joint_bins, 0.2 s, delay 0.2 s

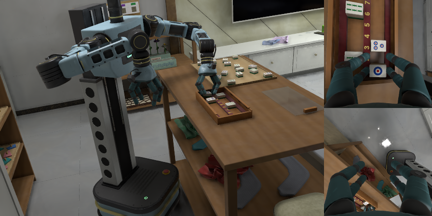R joints 93 83 -78 124 -81 102 41, 373 -329 188, 0 0 -100, -100 -1 0, 56, tips 19 -36 131, 19 36 131, -19 36 131, -19 -36 131. L joints 61 56 -75 117 77 -64 101, 440 105 45, 15 -42 -90, -75 -63 17, 33, tips 19 24 131, 19 -25 131, -19 -26 131, -19 26 131. Torso joints 605. Base. Camera 963 -1230 648, -46 78 -42, 88 46 -11

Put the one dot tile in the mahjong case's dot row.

128 128 128 128 128 128 128 127 128 128 128 128 128 128 128 128 128 128 128 128 127 128 128 130 125 128 130 75 128 128 128 128 128 128 128 128 128 128 127 128 128 128 128 128
